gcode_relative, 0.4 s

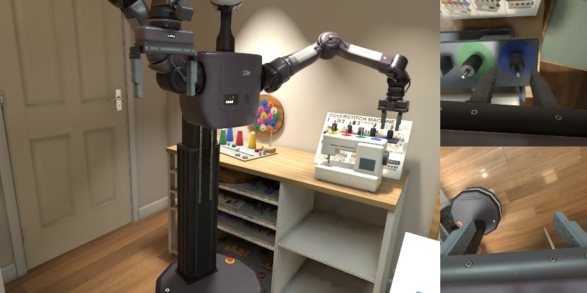R 400 -432 1201, 0 0 -100, 0 -100 0, 110. L 403 673 1017, 0 0 -100, 99 14 0, 47. Base. Camera 968 -738 1251, -76 60 -25, 62 79 3

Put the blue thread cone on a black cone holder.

T1 G91 G1 X-0.6 Y-0.4 Z0.1
T2 G91 G1 X-40.3 Y-61.6 Z29.4
